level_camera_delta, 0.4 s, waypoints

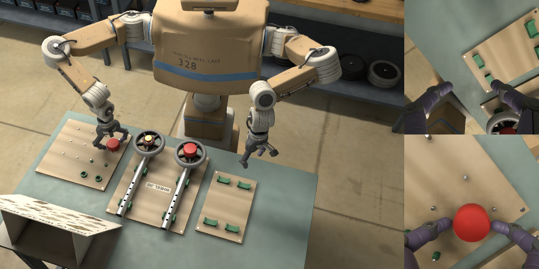R -345 1333 921, 0 100 0, 88 0 47, 54, tips 0 -36 136, 0 34 134. L 191 1172 753, 0 100 0, -73 0 -68, 57, tips 0 37 146, 0 -36 147. Base. Camera 1344, 1 81 59, 100 -1 0

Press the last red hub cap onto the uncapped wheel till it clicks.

R500500500500500500491t500504498i500493496 L500500500500500500501t500500500i500499500 B500500500
